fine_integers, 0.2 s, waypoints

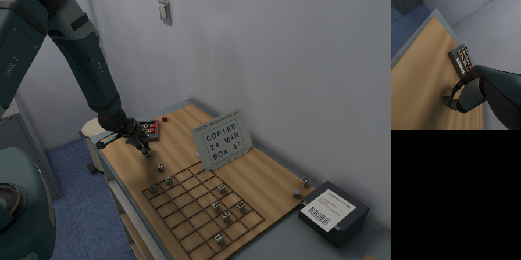R 464 255 40, 30 -25 -92, 46 88 -9, 9, tips 15 28 124, 15 61 126, 7 44 72. Base. Camera 207 -482 655, 43 69 -58, 82 -57 -6
46410,25457,3953,6374,27043,-2472,895,1526,2830,12414,1542,6084,12557,670,4367,7179,0,0,0

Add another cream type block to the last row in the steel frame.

47113,26744,6428,6507,27273,-2586,645,1543,3046,12447,1539,6019,12591,661,4344,7235,0,0,-3
